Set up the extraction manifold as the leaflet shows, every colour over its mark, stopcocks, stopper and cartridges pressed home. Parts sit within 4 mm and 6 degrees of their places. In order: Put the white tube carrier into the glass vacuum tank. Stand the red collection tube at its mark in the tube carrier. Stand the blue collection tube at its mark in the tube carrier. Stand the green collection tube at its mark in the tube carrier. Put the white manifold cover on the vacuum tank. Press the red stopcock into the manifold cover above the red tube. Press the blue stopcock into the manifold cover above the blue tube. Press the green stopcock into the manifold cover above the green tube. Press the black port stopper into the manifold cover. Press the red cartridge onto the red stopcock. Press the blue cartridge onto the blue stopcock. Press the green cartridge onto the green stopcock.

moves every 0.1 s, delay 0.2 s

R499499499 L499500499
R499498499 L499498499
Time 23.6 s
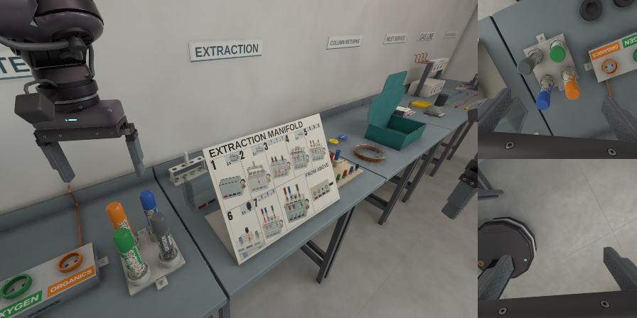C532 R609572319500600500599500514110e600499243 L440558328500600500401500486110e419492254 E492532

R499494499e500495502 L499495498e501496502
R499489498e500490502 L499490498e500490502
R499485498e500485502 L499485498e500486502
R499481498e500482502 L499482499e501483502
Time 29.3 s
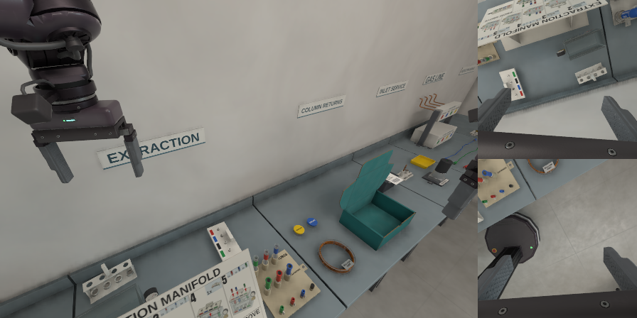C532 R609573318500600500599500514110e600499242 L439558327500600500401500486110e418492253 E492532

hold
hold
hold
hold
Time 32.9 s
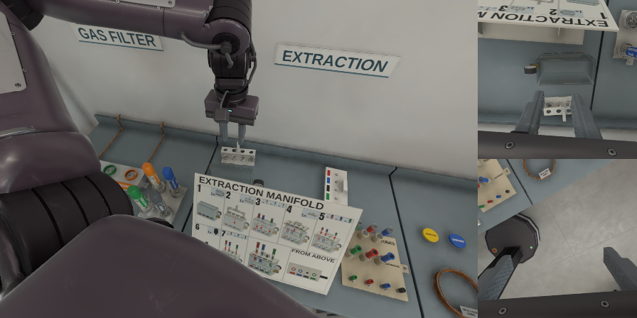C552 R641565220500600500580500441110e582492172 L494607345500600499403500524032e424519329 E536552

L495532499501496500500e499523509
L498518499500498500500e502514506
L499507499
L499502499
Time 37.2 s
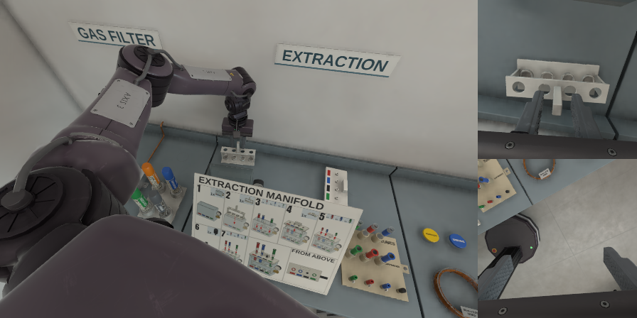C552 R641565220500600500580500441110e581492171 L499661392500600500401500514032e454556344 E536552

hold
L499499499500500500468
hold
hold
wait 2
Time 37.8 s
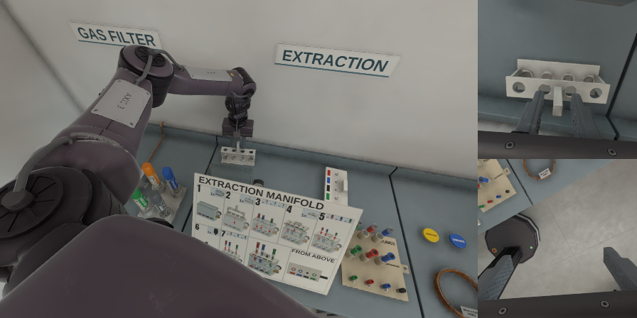C552 R641565220500600500580500441110e581492171 L499661392500600500401500514017e454556344 E536552

hold
hold
L499497499
L499492499500501500500
L499482499500510500500
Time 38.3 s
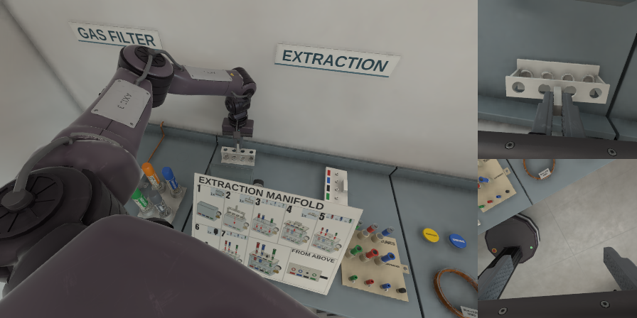C552 R641565220500600500580500441110e581492171 L499661392500600500401500514009e454555344 E536552

L498473498500521500500
L498467497500532500500
L498465495500541500500
L499466493500545500500
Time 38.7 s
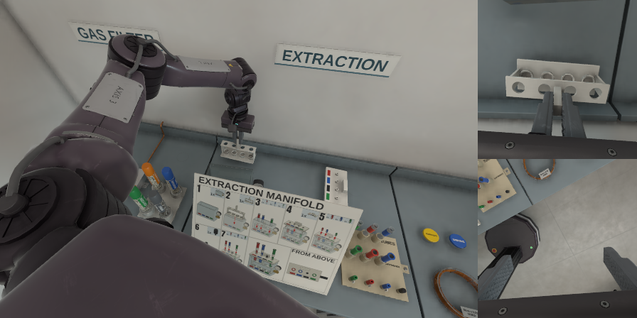C552 R641565220500600500580500441110e581492171 L499650392500600500410500543009e450549344 E536552

L497470492500545501500
L497473491500545500500
L497475490500545500500
L496478486500545500500
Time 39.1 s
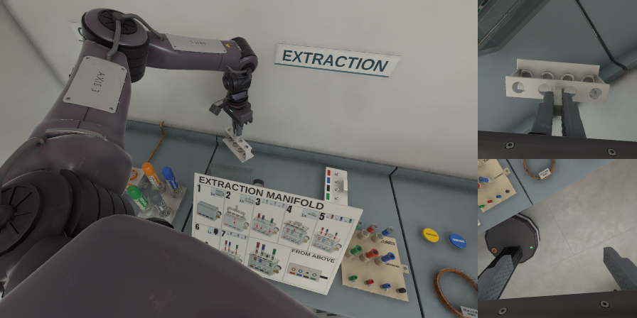C552 R641565220500600500580500441110e581492171 L499637389500600500459500591009e446539343 E536552

L496481482500545500500
L495485479500545500500
L495488477500545500500
L495492476500545500500
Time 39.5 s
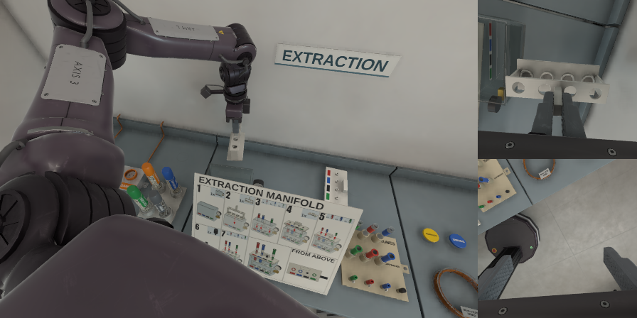C552 R641565220500600500580500441110e581492171 L497628381500600500527500596009e440533340 E536552

L495495474500545500500
L494497472500545500500
L494498471500545500500
L494499469500544500500e486504496
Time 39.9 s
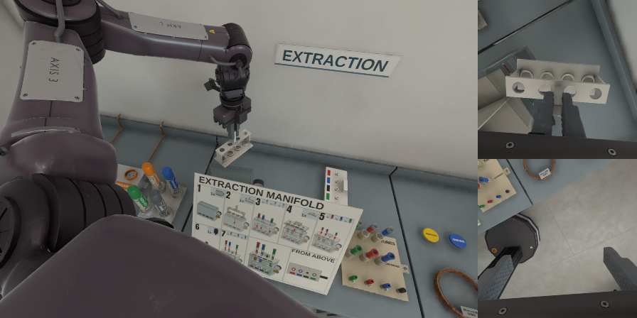C552 R641565220500600500580500441110e581492172 L495626370500600500583500556009e433531338 E536552

L493500468500542500500
L493500470500534500500
L495500475500525500500
L496500484500515500500
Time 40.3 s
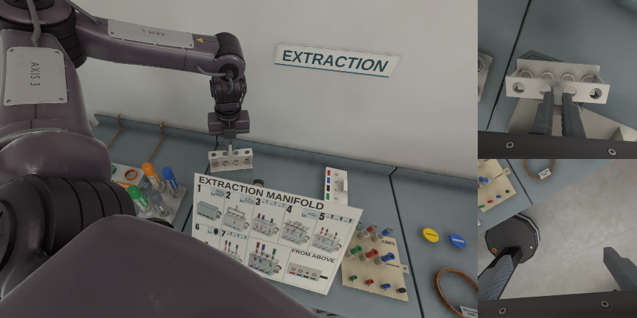C552 R641565220500600500580500441110e581492172 L492626357500600500600500498009e426532335 E536552

L498500492500507500500
L499500497
hold
L499499499
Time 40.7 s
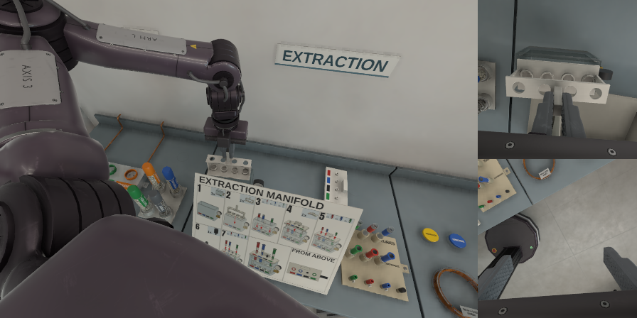C552 R641565220500600500580500441110e581492172 L492626353500600500598500483009e424533335 E536552

hold
L499499499
L499504499499500500500
L499509499
L499512499
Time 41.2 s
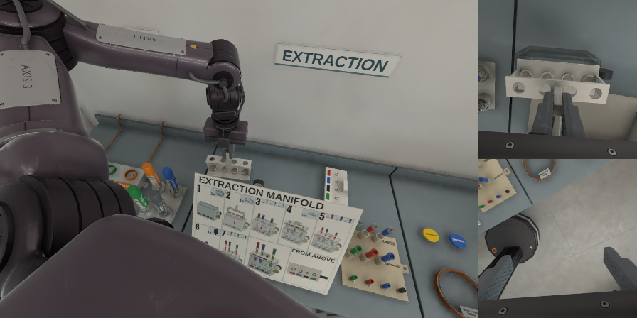C552 R641565220500600500580500441110e581492172 L492627353500600500599500483009e424533335 E536552

L499514499
L499513499e505508504
L499513499e504511504
L499518499500500500500e505514505
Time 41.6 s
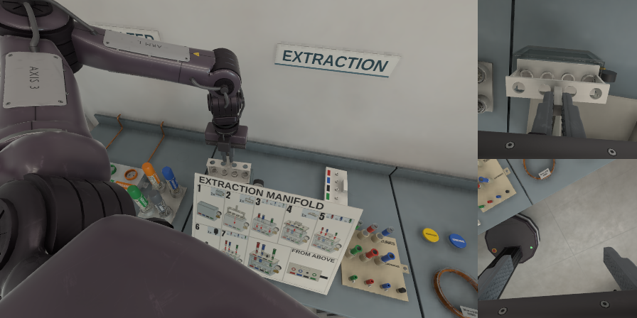C552 R641565220500600500580500441110e581492172 L491633352500600499599500483009e425535336 E536552

L499523499e505515505
L499527499e506515505
L499529499e507518505
L499529499e505518504
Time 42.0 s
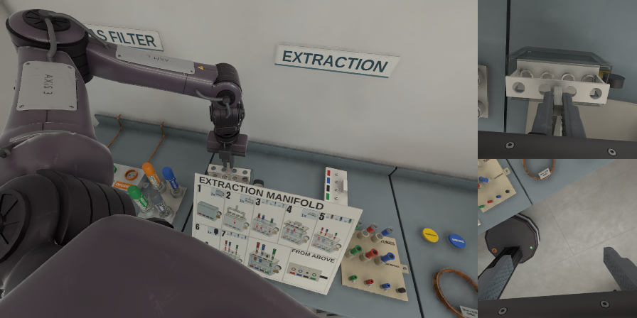C552 R641566220500600500580500441110e581492172 L492642353500600499599500483009e427542338 E536552

L499526499e504519503
L499521499
L499516500
L499511499
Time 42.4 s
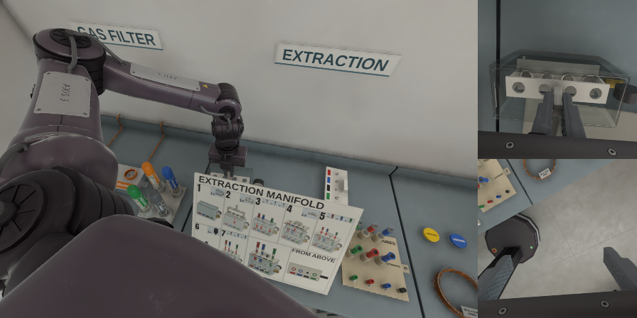C552 R641565220500600500580500441110e581492172 L491654352500600499599500483009e428549339 E536552

L500506499
L499502499
hold
hold
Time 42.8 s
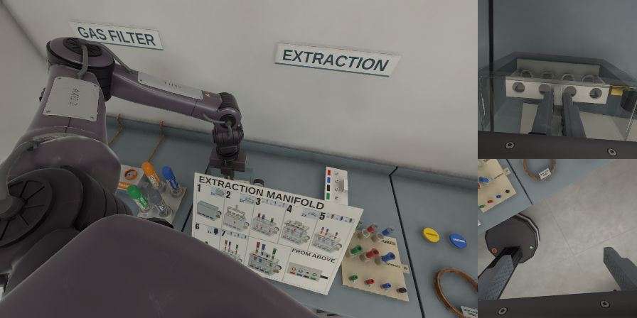C552 R641565220500600500580500441110e581492172 L492659352500600499599500483009e430550340 E536552

hold
L499500499500500500515
hold
hold
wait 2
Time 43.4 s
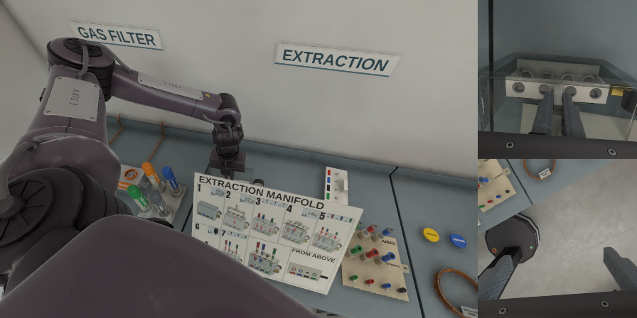C552 R641565220500600500580500441110e581492172 L491659352500600499599500483022e430550340 E536552

hold
L500498499
L500495499
L499488500
L499478500
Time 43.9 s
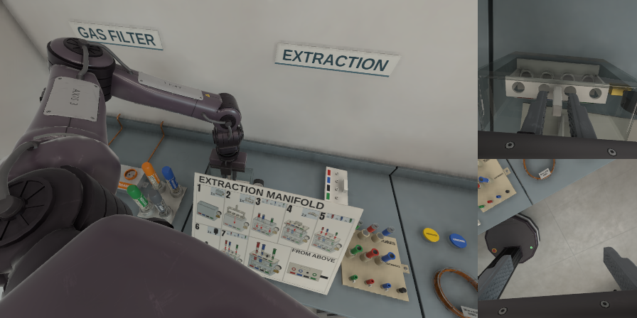C552 R641565220500600500580500441110e581492172 L492658352500600499598500483024e430550339 E536552

L502470498
L507465495
L517468490
L531475484
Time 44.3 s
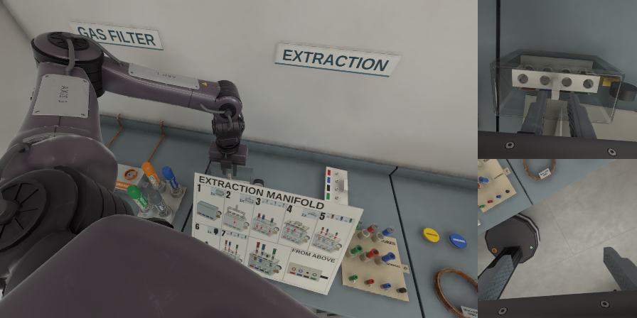C552 R641565220500600500580500441110e581492172 L493646352500600499598500483024e427546338 E536552

L542482480e539489512
L547486478e546488511
L549487477e550486508
L548488476e552486504
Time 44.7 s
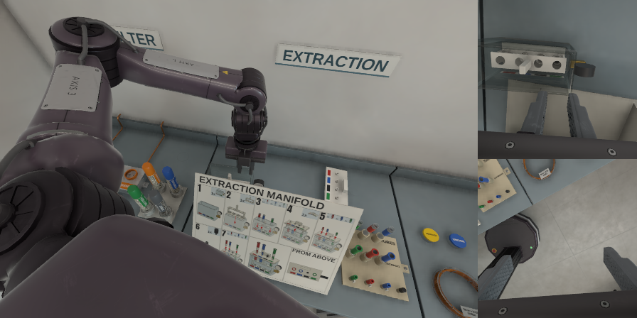C552 R641565220500600500580500441110e581492172 L510637344500600499599500483024e442542342 E536552

L542489478e545490501
L535490481e539493498
L525493487e530490496
L513496493e518490496
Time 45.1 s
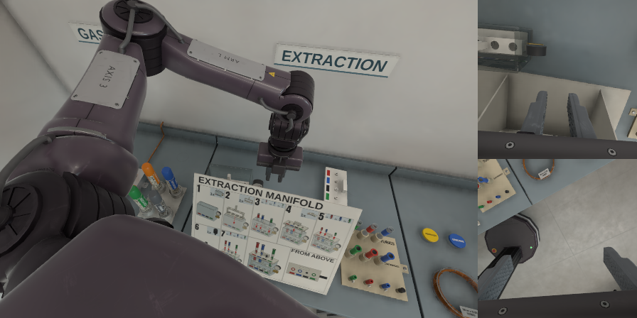C552 R641566220500600500580500441110e581492172 L529633334499600499599501483024e461537343 E536552

L504498498
hold
hold
hold
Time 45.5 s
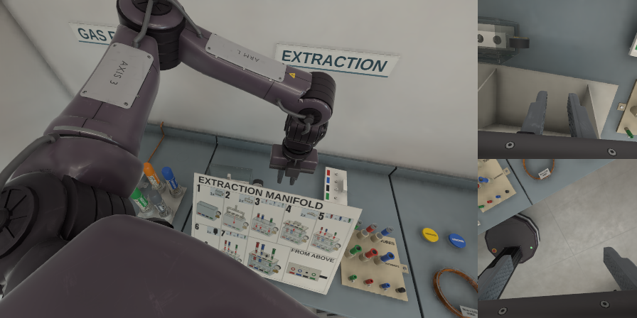C552 R640566220500600500580500441110e581492172 L533632332500600499599500483024e465534342 E536552

hold
B500499501
B501493503
B503485507
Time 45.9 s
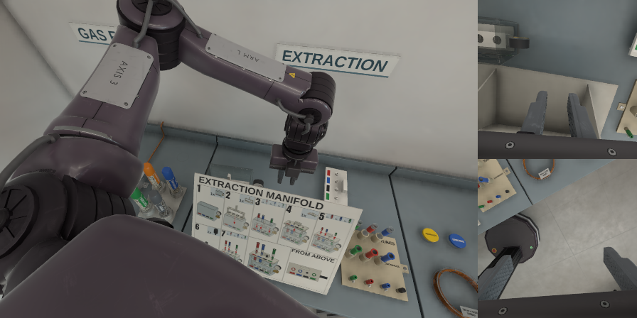C552 R641566220500600500580500441110e581492172 L534632332500600499599500483024e466534342 E536552

B505478510
B506471513
B507464516
B509458519
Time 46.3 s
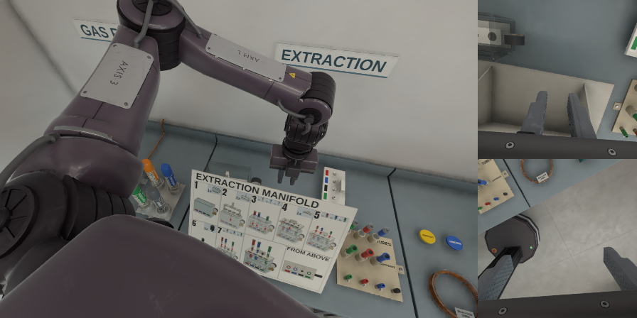C552 R641565220500600500580500441110e582492171 L534632332500600499599500483024e467534341 E536552

B510454521
B511450522
B512447524
B512445525
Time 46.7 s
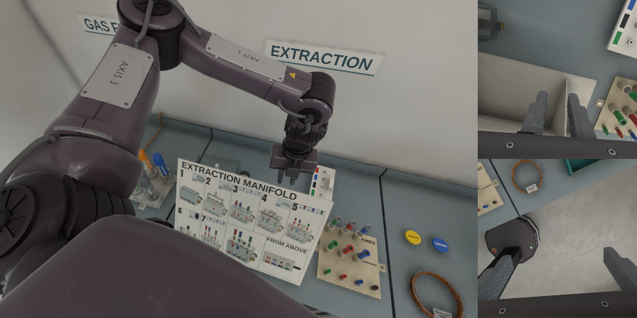C552 R641566220500600500580500441110e581492172 L534632332500600499599500483024e466534342 E536552

B512444526
B513444526
B513445525
B512447524
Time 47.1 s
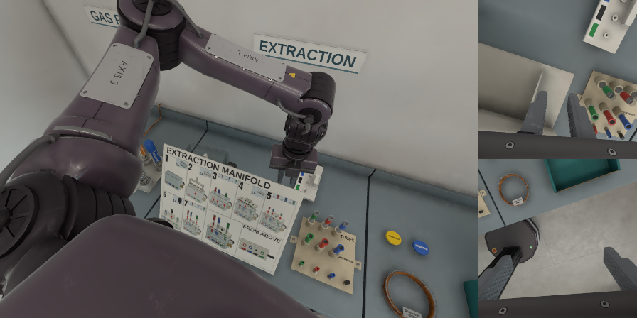C552 R641566220500600500580500441110e581492172 L534632333500600499599500483024e466534342 E536552

B511450523
B510454521
B509459519
B508464516
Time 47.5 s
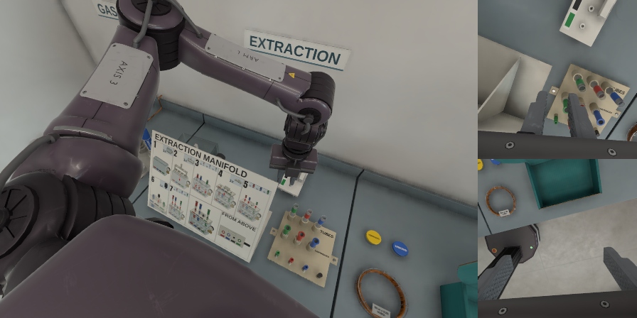C552 R640566220499600500580500441110e580492172 L533632333500600499599500483024e464534342 E536552

B506470513
B504477510
B503485507
B502492504
